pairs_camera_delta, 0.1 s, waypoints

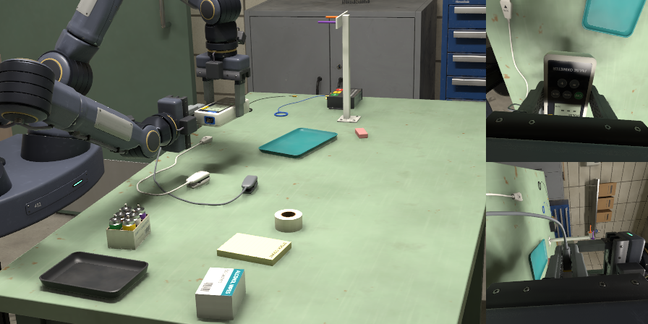R -96 -109 1778, 50 -30 81, -5 -95 -32, 11. L -40 -116 1783, 4 94 33, 86 14 -49, 65. Camera 1417, -5 -94 -33

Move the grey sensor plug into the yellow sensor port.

R: position x=-2 y=-1 z=+1 rotation rx=+0.0 ry=-0.2 rz=-0.2 grip=+31 | L: position x=+1 y=-1 z=-2 rotation rx=-0.2 ry=+0.0 rz=-0.3 grip=-10
